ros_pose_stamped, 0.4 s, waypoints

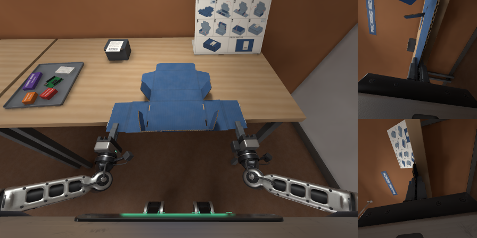R 416 -240 4, 100 2 0, 0 0 -100, 2. L 408 256 2, 100 2 0, 0 0 -100, 2. Base. Head 0 55. Camera 112 0 479, 57 0 -82, 0 -100 0
right_pose: {position: {x: 0.4163, y: -0.2398, z: 0.0038}, orientation: {x: -0.507, y: 0.494, z: -0.494, w: 0.505}}
right_gripper: {position: 0.0023}
left_pose: {position: {x: 0.4080, y: 0.2564, z: 0.0019}, orientation: {x: -0.506, y: 0.495, z: -0.495, w: 0.505}}
left_gripper: {position: 0.0023}
base: {forward: 0.0000, left: 0.0000, turn_left: 0.000}
head: {pan: 0.001, tilt: 0.959}

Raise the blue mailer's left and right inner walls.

right_pose: {position: {x: 0.4161, y: -0.2368, z: 0.0274}, orientation: {x: -0.555, y: 0.442, z: -0.541, w: 0.452}}
right_gripper: {position: 0.0002}
left_pose: {position: {x: 0.4078, y: 0.2534, z: 0.0254}, orientation: {x: -0.453, y: 0.542, z: -0.442, w: 0.552}}
left_gripper: {position: 0.0002}
head: {pan: 0.001, tilt: 0.957}
